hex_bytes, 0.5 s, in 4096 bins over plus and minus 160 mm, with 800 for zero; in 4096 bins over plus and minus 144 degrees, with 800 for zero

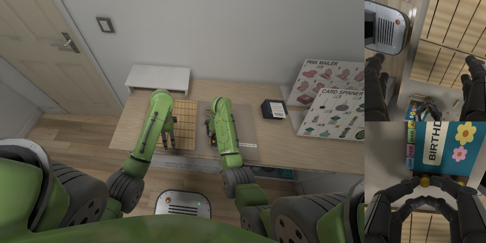R 170 755 380, 0 100 0, 5 0 -100, 12, tips 18 -14 146, 18 14 145, -18 6 143, -18 -6 143. L -72 652 324, 0 100 0, -16 0 99, 126, tips 18 74 147, 18 -75 147, -18 -74 147, -18 74 147. Base. Camera 819, 0 86 52, 100 0 0

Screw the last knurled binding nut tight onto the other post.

8787448018017FCB43FFF7FF7E681780082E81B80081E8178007D3817800800800800800800000800800800800800800800800800800800800800800800
